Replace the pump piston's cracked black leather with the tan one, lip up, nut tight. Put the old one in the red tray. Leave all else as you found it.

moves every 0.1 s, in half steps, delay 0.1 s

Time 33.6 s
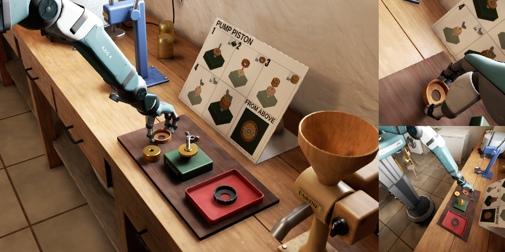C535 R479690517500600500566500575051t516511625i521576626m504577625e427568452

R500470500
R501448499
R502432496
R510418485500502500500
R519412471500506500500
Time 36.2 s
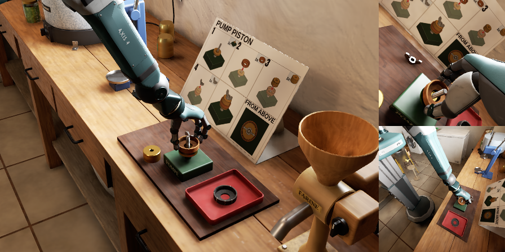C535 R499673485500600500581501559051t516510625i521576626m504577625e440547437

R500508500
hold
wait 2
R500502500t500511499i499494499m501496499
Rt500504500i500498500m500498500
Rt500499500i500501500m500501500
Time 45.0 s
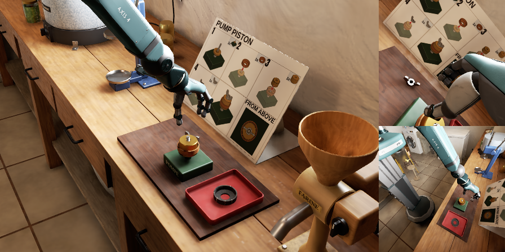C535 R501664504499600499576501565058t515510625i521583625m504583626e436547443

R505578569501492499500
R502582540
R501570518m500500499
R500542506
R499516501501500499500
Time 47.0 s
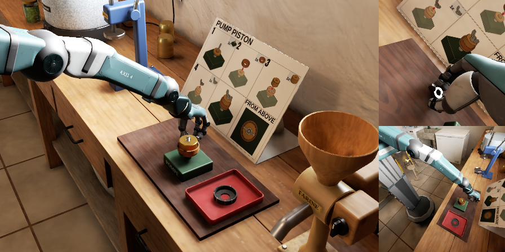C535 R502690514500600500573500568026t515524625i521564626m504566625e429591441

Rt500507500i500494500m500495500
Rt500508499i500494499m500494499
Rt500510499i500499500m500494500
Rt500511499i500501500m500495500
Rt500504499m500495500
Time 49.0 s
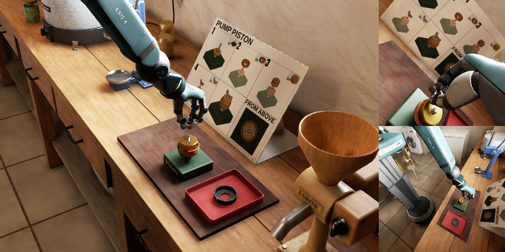C535 R499662488500600500580499560013t515530625i521558625m504558625e438537437

R498500469
hold
hold
hold
hold
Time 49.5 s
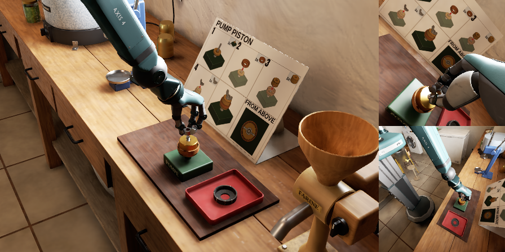C535 R499662484500600500581500559013t515530625i521558625m504558625e438536436

R501506501
R501512501
R500514500
R500512500
R500510500
R500508500
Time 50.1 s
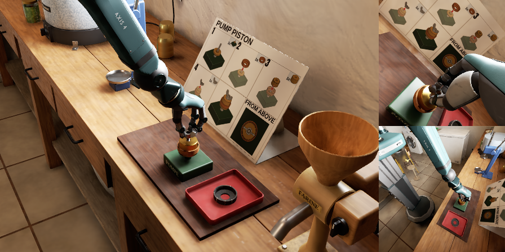C535 R499665485500600500581500559013t515530625i521558625m504558625e439539436

R500506500
R500506500
hold
Rt500514496
hold
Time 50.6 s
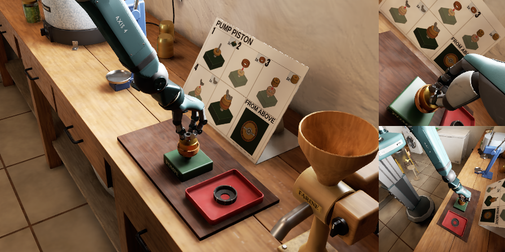C535 R499666485500600500581500559013t515530625i521558625m504558625e439540437

hold
Rt500507498i500496499m500497499
R503500500t501500500i500500501m500499500
R504498502t500498500i500502500m500502500
R504496504t500496500i500504500m500505500
R504496513500498500500t499492499i500513499m500512499
R504496524t499481498i500520500m500520500
R505496531500496500500t500482498i500517500m500517500
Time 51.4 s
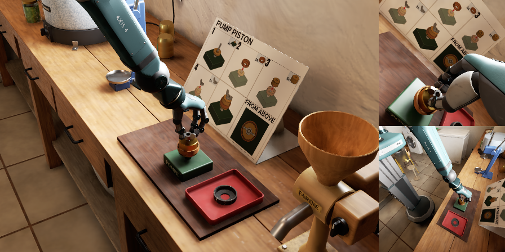C535 R500665486500600500581500559030t515522625i521567626m504566625e439540437

R508498534500496500500t500491499
R516500534t500501500
R528502529
R543500514501502499500t501506501
R554500493501506499500t501507501
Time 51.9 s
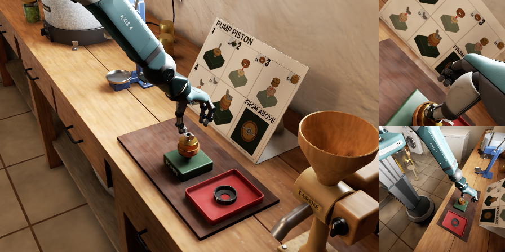C535 R504665494499600500579501561057t515508624i521580626m504580625e439546439

R548500466500508500500t500508500
R528500448500510500500t498507500
R497500442t496505500
R469500450t496501500
R448500475500498500500t496498500
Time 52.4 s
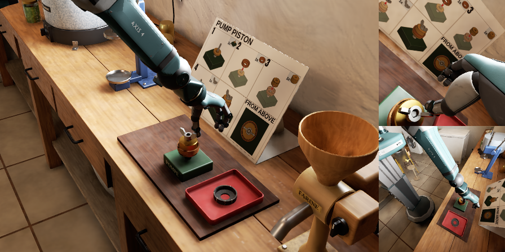C535 R511665485500600500583500555046t517519625i521580626m504580625e442544434

R440500504500494500500t497496500
R452502534500490500500t499494500
R472502552500490500500t501494500
R501500557500492500500t502494500
R528498550t504497500
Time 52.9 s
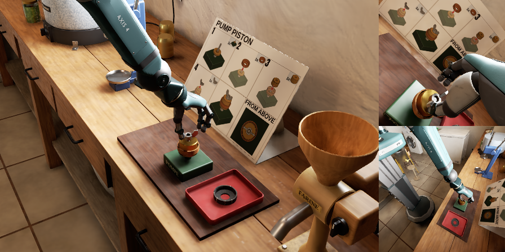C535 R500665490500600500580500560052t511513624i521580626m504580625e438542439

R549500528500502500500t505500500
R558500500500506500500t505504500
R550498469500510500500t503506500
R531498448500510500500t499507500
R502500441501508499500t497506500
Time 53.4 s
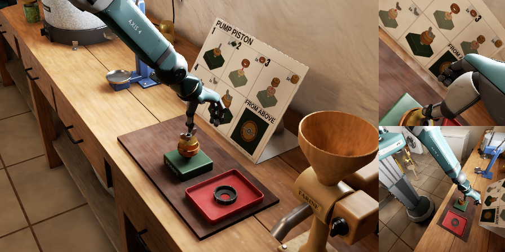C535 R511665491499600500582501557054t520511624i521580626m504580625e441548436

R472500447t495504500
R450502470500498500500t495500500
R441502498499494501500t496498500
R450502528499490501500t497496500
R468500550500490500500t499495500
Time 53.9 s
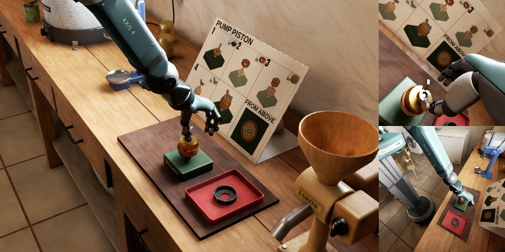C535 R502665484500600500582500557047t513518624i521580626m504580625e439540436

R497500558500492500500t501495500
R524500552t504497500
R547500530500502500500t505500500
R559498504501506499500t505503500
R552498473501508499500t503506500
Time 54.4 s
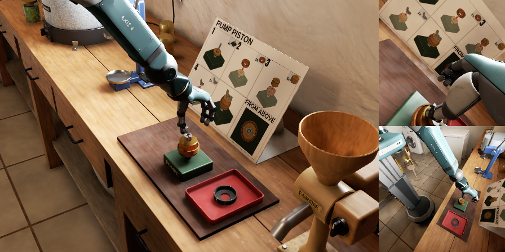C535 R506665494499600499580501560058t515507624i521580626m504580625e439548438

R534500451500510500500t500507500
R504500441500508500500t498506500
R476500446500504500500t496503500
R453500468500500500500t495500500
R442500494500494500500t496497501
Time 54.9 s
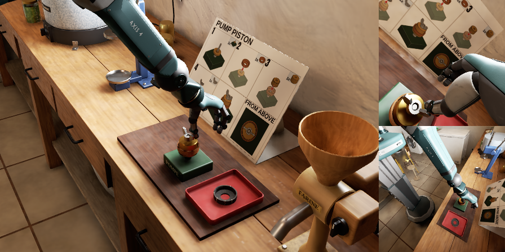C535 R509665483500600500584500555047t517518624i521580626m504580625e441542434

R448502527500490500500t497495501
R465502547500490500500
R494500558500492500500t501496500
R521500554t503497500
R544500532t505500500
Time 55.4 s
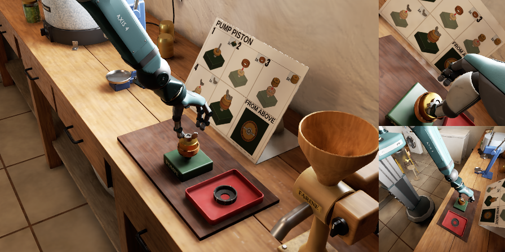C535 R501665492500600500579500561055t511511624i521580626m504580625e438544439

R558498506500504500500t505503500
R554498476500508500500t503506500
R537500454500510500500t500507500
R509500442501510499500t497506500
R480500444
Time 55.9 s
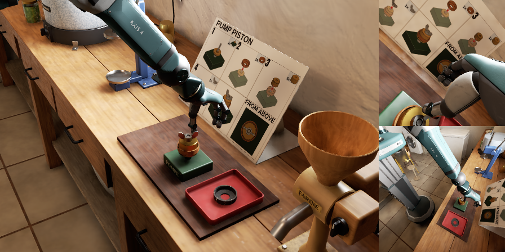C535 R512665489500600500583501556051t520514625i521580626m504580625e441546435

R456500465500500500500t495500500
R442502491499496501500t496498500
R447502517499492501500t497496500
R464502534500490500500t499495500
R480500543500492500500t501495500
